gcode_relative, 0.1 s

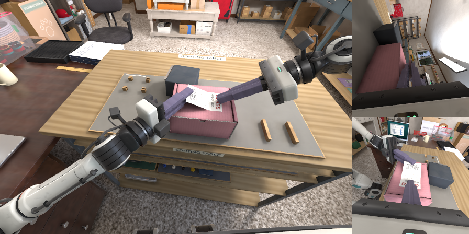R 463 -160 112, 15 81 -57, 98 -18 0, 0. L 479 -59 119, 70 -72 0, 0 0 100, 8. Base. Head -3 50. Camera 146 -4 415, 64 -4 -77, -6 -100 0

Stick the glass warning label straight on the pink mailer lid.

T2 G91 G1 X0.0 Y0.0 Z0.0 A0.0 B0.0 C0.0 S9.2
